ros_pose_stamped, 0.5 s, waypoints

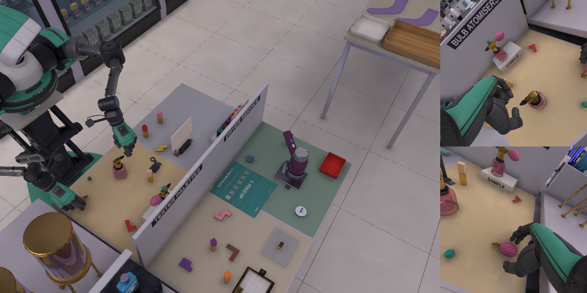R 568 -256 25, -1 22 -97, 100 -4 -2, 48, tips 15 16 124, 24 78 125, 6 78 125, -10 40 66, -22 39 60. L 616 -7 132, -18 -2 -98, -96 20 17, 13, tips 18 -27 106, 17 -67 108, 6 -44 74, -10 -40 66, -21 -39 60. Base. Camera 1459 -640 1397, -32 54 -78, 84 54 3
right_pose: {position: {x: 0.5682, y: -0.2559, z: 0.0249}, orientation: {x: -0.719, y: -0.686, z: -0.075, w: 0.084}}
right_gripper: {position: 0.0476}
right_thumb: {thumb_x: 0.0150, thumb_y: 0.0155, thumb_z: 0.1244}
right_index: {index_x: 0.0235, index_y: 0.0781, index_z: 0.1253}
right_middle: {middle_x: 0.0059, middle_y: 0.0782, middle_z: 0.1248}
right_ring: {ring_x: -0.0098, ring_y: 0.0401, ring_z: 0.0662}
right_little: {little_x: -0.0216, little_y: 0.0390, little_z: 0.0598}
left_pose: {position: {x: 0.6158, y: -0.0070, z: 0.1324}, orientation: {x: 0.630, y: -0.771, z: -0.048, w: 0.077}}
left_gripper: {position: 0.0132}
left_thumb: {thumb_x: 0.0175, thumb_y: -0.0270, thumb_z: 0.1062}
left_index: {index_x: 0.0173, index_y: -0.0666, index_z: 0.1079}
left_middle: {middle_x: 0.0064, middle_y: -0.0438, middle_z: 0.0740}
left_ring: {ring_x: -0.0096, ring_y: -0.0403, ring_z: 0.0657}
left_little: {little_x: -0.0212, little_y: -0.0391, little_z: 0.0597}
base: {forward: 0.0000, left: 0.0000, turn_left: 0.000}

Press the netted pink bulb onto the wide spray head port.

right_pose: {position: {x: 0.5689, y: -0.2548, z: 0.0256}, orientation: {x: -0.719, y: -0.686, z: -0.075, w: 0.084}}
right_gripper: {position: 0.0311}
right_thumb: {thumb_x: 0.0152, thumb_y: 0.0240, thumb_z: 0.1245}
right_index: {index_x: 0.0235, index_y: 0.0682, index_z: 0.1253}
right_middle: {middle_x: 0.0059, middle_y: 0.0700, middle_z: 0.1254}
right_ring: {ring_x: -0.0099, ring_y: 0.0406, ring_z: 0.0656}
right_little: {little_x: -0.0209, little_y: 0.0391, little_z: 0.0591}
left_pose: {position: {x: 0.6157, y: -0.0067, z: 0.1323}, orientation: {x: 0.630, y: -0.771, z: -0.048, w: 0.077}}
left_thumb: {thumb_x: 0.0173, thumb_y: -0.0269, thumb_z: 0.1064}
left_index: {index_x: 0.0170, index_y: -0.0670, index_z: 0.1078}
left_middle: {middle_x: 0.0064, middle_y: -0.0439, middle_z: 0.0742}
left_ring: {ring_x: -0.0096, ring_y: -0.0403, ring_z: 0.0651}
left_little: {little_x: -0.0210, little_y: -0.0390, little_z: 0.0597}
